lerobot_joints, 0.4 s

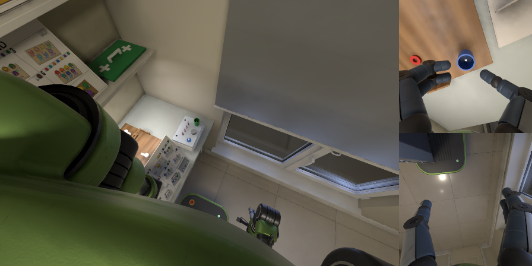R joints -1 -38 112 0 -108 1, 151 -219 119, 11 0 -99, 99 0 11, 126, tips 0 -75 146, 12 74 147, -12 74 147. L joints 101 -2 81 -27 -108 -45, -22 512 93, 1 1 -100, -53 -85 -1, 48, tips 0 33 130, 12 -32 131, -12 -31 131. Torso joints 833. Base. Head 25 62. Camera 88 29 1040, 43 20 -88, 42 -91 0
{"right_j1.pos": -0.7, "right_j2.pos": -38.0, "right_j3.pos": 112.4, "right_j4.pos": 0.3, "right_j5.pos": -108.2, "right_j6.pos": 0.5, "right_grip.pos": 100, "right_thumb_x.pos": 0.0, "right_thumb_y.pos": -74.9, "right_thumb_z.pos": 145.6, "right_index_x.pos": 11.5, "right_index_y.pos": 73.7, "right_index_z.pos": 146.7, "right_middle_x.pos": -11.5, "right_middle_y.pos": 73.7, "right_middle_z.pos": 146.7, "left_j1.pos": 100.7, "left_j2.pos": -1.8, "left_j3.pos": 80.8, "left_j4.pos": -26.9, "left_j5.pos": -108.2, "left_j6.pos": -44.7, "left_grip.pos": 38, "left_thumb_x.pos": 0.0, "left_thumb_y.pos": 33.1, "left_thumb_z.pos": 129.5, "left_index_x.pos": 11.5, "left_index_y.pos": -31.8, "left_index_z.pos": 130.6, "left_middle_x.pos": -11.5, "left_middle_y.pos": -31.3, "left_middle_z.pos": 130.5, "t1.pos": 833.5, "forward.pos": 0.0, "left.pos": 0.0, "turn_left.pos": 0.0, "pan.pos": 25.0, "tilt.pos": 62.0}

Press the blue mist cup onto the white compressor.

{"right_j1.pos": -0.8, "right_j2.pos": -38.0, "right_j3.pos": 112.4, "right_j4.pos": 0.3, "right_j5.pos": -108.1, "right_j6.pos": 0.6, "right_grip.pos": 100, "right_thumb_x.pos": 0.0, "right_thumb_y.pos": -74.8, "right_thumb_z.pos": 145.6, "right_index_x.pos": 11.5, "right_index_y.pos": 73.6, "right_index_z.pos": 146.8, "right_middle_x.pos": -11.5, "right_middle_y.pos": 73.6, "right_middle_z.pos": 146.8, "left_j1.pos": 101.2, "left_j2.pos": -0.5, "left_j3.pos": 76.0, "left_j4.pos": -26.5, "left_j5.pos": -105.7, "left_j6.pos": -42.3, "left_grip.pos": 38, "left_thumb_x.pos": 0.0, "left_thumb_y.pos": 33.3, "left_thumb_z.pos": 129.6, "left_index_x.pos": 11.5, "left_index_y.pos": -31.6, "left_index_z.pos": 130.6, "left_middle_x.pos": -11.5, "left_middle_y.pos": -31.4, "left_middle_z.pos": 130.5, "t1.pos": 833.5, "forward.pos": 0.0, "left.pos": 0.0, "turn_left.pos": 0.0, "pan.pos": 25.0, "tilt.pos": 62.0}
